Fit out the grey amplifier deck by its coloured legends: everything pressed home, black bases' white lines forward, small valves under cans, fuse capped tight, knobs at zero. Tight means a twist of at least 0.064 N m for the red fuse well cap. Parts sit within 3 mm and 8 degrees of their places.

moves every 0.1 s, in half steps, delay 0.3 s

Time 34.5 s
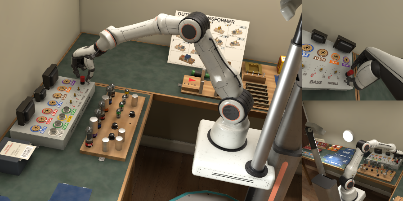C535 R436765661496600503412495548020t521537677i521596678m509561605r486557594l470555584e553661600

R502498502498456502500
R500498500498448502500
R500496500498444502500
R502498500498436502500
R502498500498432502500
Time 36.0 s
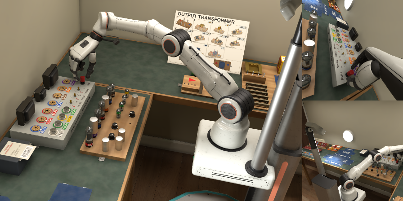C535 R436765662496600498424495436020t521537677i521596678m509561605r486557594l470555584e541691623

Rt500505500i500496500
R500498498500502500500i501496500m499501500
Rt500505500i501496500
R502498496500502500500t500504500i501496500
Rt500504500i500496500
R502496498500502500500t500504500i500496500
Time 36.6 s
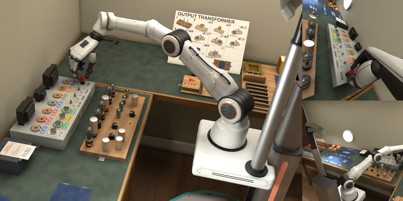C535 R436766661496600498423495436015t521542677i522593678m508562605r486557594l470555584e541691623

R502496500500504500500t500504500i500496500
R502498498500514500500t500504500i501495500
R502498498500526500500t500501500i500499500
R502496498502544500500t500505498i500495498m500500499r500500499l500500499
R502496498502558502500t502511496i501490496m500500495r500500496l500500496
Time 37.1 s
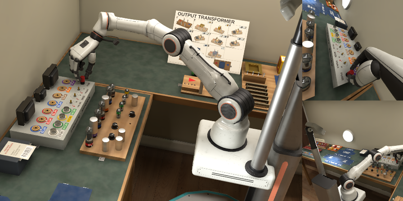C535 R436766661496600497421495439007t522547677i523588678m508562605r486557594l470555584e541690623

R502496496502566502500t502515495i501486495m501500495l501501496
R502496498502568500500i501487496m501500495r500500496l501501496
R502494498502560500500m501500496r500500496l501501496
R502494498504554502500m500500496r500500496
R502496498504548500500m500500496r500501496l500501497
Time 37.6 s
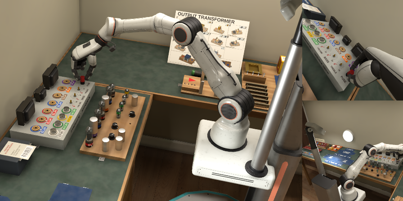C535 R436766661496600499401495484005t522549676i523586677m509562600r486557590l470556581e549673614

R502494498504542500500t501513496m500500496r500501496l500501497
R502496498502538500500i502486496m500500496r499501496l500501497
R502496498502536498500m500500496r499501497l500501497
R502496500502532498500m500501496r499501497l500501498
R502496498502532500500
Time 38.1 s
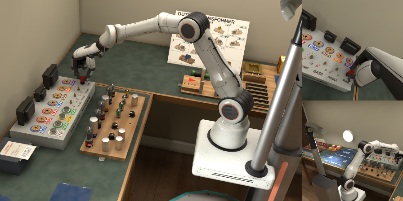C535 R436766661495600501406495535005t522549676i522587678m509563593r486558583l470558575e553662603

R502496498502532500500r500502499l500501499
R502496498500534498500
R502496500500538498500
R502496500502542498500
R502496498502550498500
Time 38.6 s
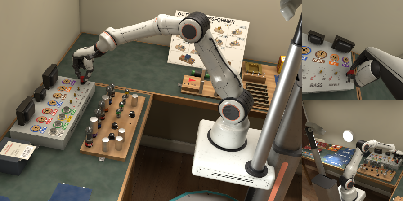C535 R436766661495600502419495559005t522549676i522587678m509564589r486560580l469559572e553661599

R502496498502558498500
R502496500502564498500
R502496500500568498500
R502496498500570498500
R502496498500570498500
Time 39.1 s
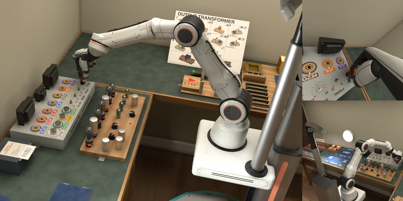C535 R436766661497600504455495589005t522549676i522586678m510564589r486560580l469560572e548663595

R502496500500566498500
R502496500500560496500t499514496r500501499
R502498500500548496500
R504498498500530498500
R504498498500514498500
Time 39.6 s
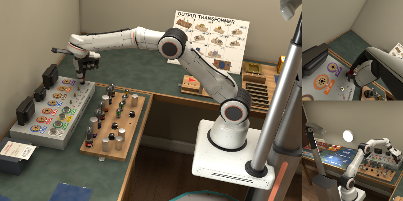C535 R436765661499600504518496598006t522548676i523586678m510564589r486560580l469560572e534677594

hold
hold
Rt501514496i502488496
R504498498498498500500t500507498i501494498
Rt500499500i499500500
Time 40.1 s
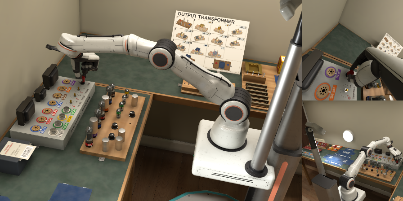C535 R436766661501600505538495592006t521548676i523585678m510564589r486561579l469560572e526690595

Ri500501500
R504498498500494500500t500499500i500501500
R504498498500484500500t500498500i500502500
R504498498500472500500t500497500i500503500
R504498500500456500500t500492500i499508500m500501505r500499502l500499502
R502498500500440500500i499506500m500500507r500497509l501497507
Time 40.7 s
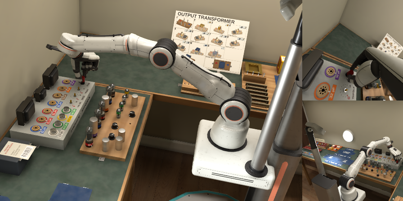C535 R436766661501600505536495593009t522546677i523587678m510564589r486561579l469560572e527689595

R502498498500434502500i499504500m500496508r500498506l501498505
R504498498500430502500m499498508r500499504l501498507
R504496498500430502500m499501505r500500503l501499506
R504496500500430504500m499502505l501499506
R504496500498436504500m500500503r500500503l500500503
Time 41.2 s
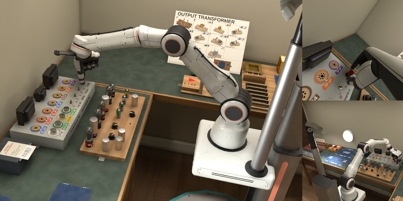C535 R436766661500600505491495599020t521538676i522595678m510562596r486558586l469557578e538672594

R504498500498442502500m500500503r500500503l500500501
R502496502500450502500m500500502r500500503
R502496502500460504500m500500502r500500503
R502496502498464504500r500499502
R504498502498466502500
